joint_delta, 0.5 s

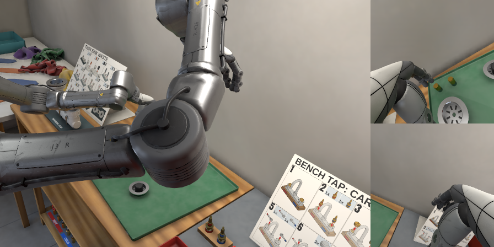R joints 89 54 -48 89 -111 94 -131, 668 -141 489, 0 0 -100, 100 0 0, 104, tips 9 -10 133, 25 112 135, 7 113 135, -11 113 131. L joints 31 42 -32 103 20 -84 59, 689 332 125, 1 0 -100, -94 -33 -1, 96, tips 9 5 134, 26 -107 136, 7 -107 135, -11 -44 71. Torso joints 846. Base. Camera 239 -785 843, 42 75 -51, 88 -46 5

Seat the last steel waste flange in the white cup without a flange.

L474480484460462558503499t500500500m500500500r500500500
